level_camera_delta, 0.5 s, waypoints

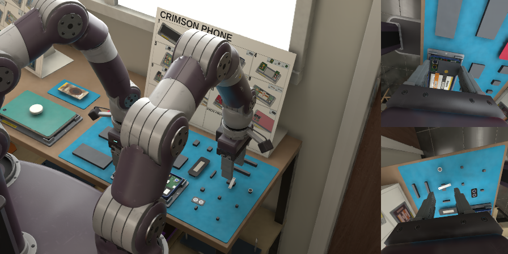R 115 999 951, 0 100 0, -53 0 -85, 47. L -147 1021 993, 1 100 0, 54 0 84, 71. Base. Camera 1066, 1 67 74, 100 -1 0

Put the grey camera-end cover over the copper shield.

R500500500500500500500 L501505499500500500495 B500500500
